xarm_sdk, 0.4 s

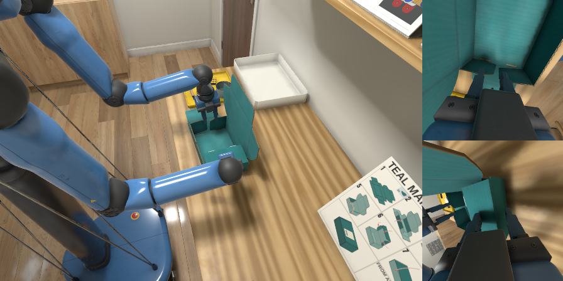R 533 -95 86, 22 61 -77, 0 -78 -62, 55. L 541 162 84, 11 1 -99, -99 1 -11, 37. Base. Camera 323 -628 867, 18 64 -75, 96 -28 -2
right.set_servo_cartesian([532.8, -95.2, 86.1, -141.0, -9.8, -7.8])
right.set_gripper_position(498)
left.set_servo_cartesian([541.1, 161.6, 84.2, -173.5, 0.5, -90.4])
left.set_gripper_position(332)
base.move(0.0, 0.0, 0.0)

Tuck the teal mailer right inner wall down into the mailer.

right.set_servo_cartesian([534.1, -65.9, 81.2, -156.2, -12.3, -5.6])
left.set_servo_cartesian([539.5, 162.1, 70.5, -174.7, 0.1, -90.3])
left.set_gripper_position(356)
base.move(0.0, 0.1, 0.0)
